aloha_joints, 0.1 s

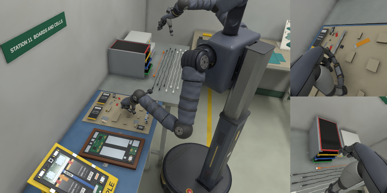R joints 109 27 -85 110 -106 93 -98, 504 -38 428, 0 0 -100, 100 0 0, 96, tips 15 -12 123, 21 106 124, 4 106 125, -13 107 122, -28 104 102. L joints -21 22 14 117 27 -62 -3, 394 350 25, 1 0 -100, -100 3 -1, 24, tips 16 -20 107, 16 -74 108, 6 -44 68, -10 -40 60, -21 -40 54. Torso joints 738. Base. Camera -428 1019 957, 57 -55 -61, -67 -74 5
[-0.366, 0.378, 0.240, 2.046, 0.478, -1.075, -0.060, 0.25, 0.016, -0.020, 0.107, 0.016, -0.074, 0.108, 0.006, -0.044, 0.068, -0.010, -0.040, 0.060, -0.021, -0.040, 0.054, 1.902, 0.471, -1.477, 1.924, -1.850, 1.619, -1.709, 1.00, 0.015, -0.012, 0.123, 0.021, 0.106, 0.124, 0.004, 0.106, 0.125, -0.013, 0.107, 0.122, -0.028, 0.104, 0.102, 0.738, 0.000, 0.000, 0.000]

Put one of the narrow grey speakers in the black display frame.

[-0.394, 0.505, 0.303, 2.029, 0.681, -1.069, -0.165, 0.10, 0.016, -0.024, 0.105, 0.017, -0.068, 0.106, 0.006, -0.044, 0.065, -0.010, -0.040, 0.058, -0.021, -0.040, 0.053, 1.903, 0.469, -1.477, 1.922, -1.850, 1.620, -1.708, 1.00, 0.015, -0.012, 0.123, 0.021, 0.106, 0.124, 0.004, 0.106, 0.125, -0.013, 0.107, 0.122, -0.028, 0.104, 0.102, 0.738, 0.000, 0.000, 0.000]
